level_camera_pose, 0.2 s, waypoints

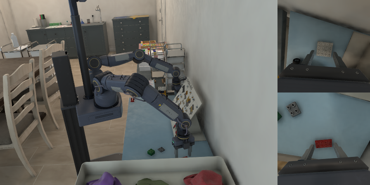R 185 849 968, 0 100 0, 96 0 27, 66. L 260 831 1640, 6 100 1, 17 0 -99, 64. Base. Camera 883, -3 42 91, 100 7 0
R546712492500600500596500527066 L565708660506600501517500401064 B500500500

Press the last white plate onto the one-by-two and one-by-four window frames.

L566712659506600501513500401064
